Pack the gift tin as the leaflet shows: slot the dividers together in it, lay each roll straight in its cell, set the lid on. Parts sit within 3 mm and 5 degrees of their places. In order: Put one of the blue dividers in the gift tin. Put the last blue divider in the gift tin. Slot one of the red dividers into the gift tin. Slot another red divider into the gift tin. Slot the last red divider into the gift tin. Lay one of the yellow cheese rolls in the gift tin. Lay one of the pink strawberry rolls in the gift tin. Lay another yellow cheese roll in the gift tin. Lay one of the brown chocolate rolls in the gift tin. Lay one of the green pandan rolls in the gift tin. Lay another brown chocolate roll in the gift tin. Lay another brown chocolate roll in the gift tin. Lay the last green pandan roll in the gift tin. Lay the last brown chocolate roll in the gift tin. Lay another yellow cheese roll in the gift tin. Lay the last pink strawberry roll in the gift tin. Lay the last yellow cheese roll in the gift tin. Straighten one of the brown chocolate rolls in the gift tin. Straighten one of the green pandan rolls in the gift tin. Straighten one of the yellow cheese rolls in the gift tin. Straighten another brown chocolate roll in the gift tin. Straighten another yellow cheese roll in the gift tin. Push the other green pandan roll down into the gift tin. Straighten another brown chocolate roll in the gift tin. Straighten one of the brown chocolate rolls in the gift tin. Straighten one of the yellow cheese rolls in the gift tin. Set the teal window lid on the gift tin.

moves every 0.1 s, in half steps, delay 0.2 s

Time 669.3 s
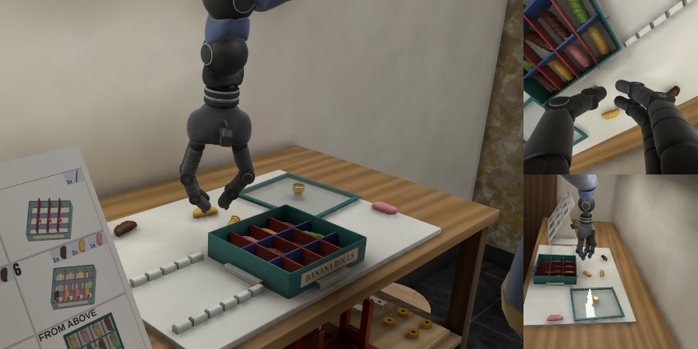C520 R482608522496600504401496490013t500482676i515517678m485517678e577482563

R383502507500550513500e435530456
R394502506498546512500e438532456
R417504504500534510500
R446506502499522507500
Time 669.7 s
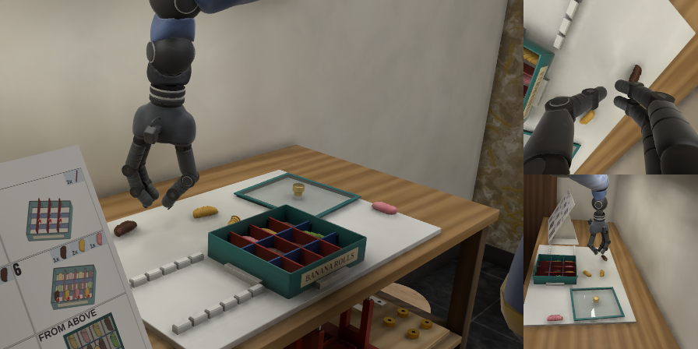C520 R458609524491599505405490528012t500482676i515516678m485516678e563489554

R474502500
hold
hold
R501498498
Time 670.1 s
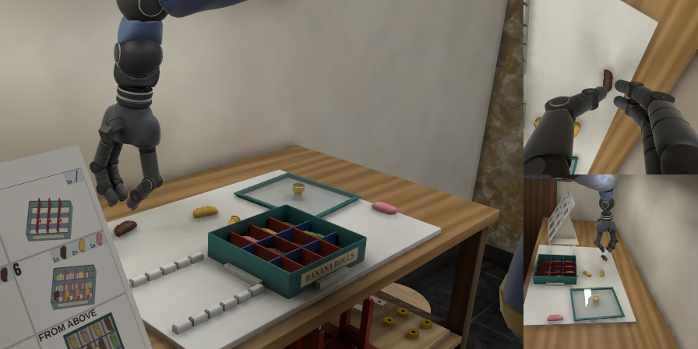C520 R445610525488599506412487545012t500482676i515516678m485516678e556493549

R500506497
R500526497t500504498i500497499m500497499
R501542496502502501500t500501500i500501500m500499500
R501546496t500505498i500497499m500496499
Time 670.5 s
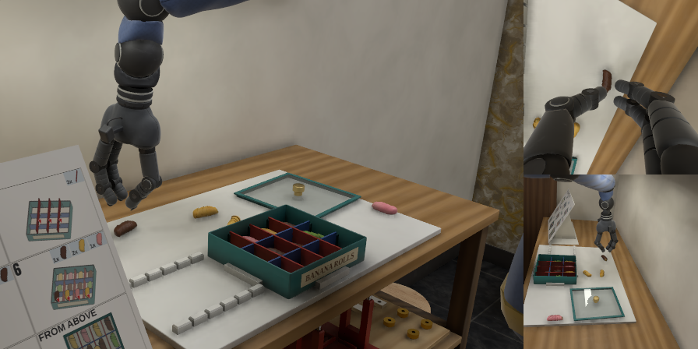C520 R445610525488599506412486545012t500482676i515516678m485516678e556493549

R500536497t500508497i500494498m500493498
R500518497t500512496i500491497m500491497
Rt500497502i500502501m500502501
Rt500498502i500501501m500500501
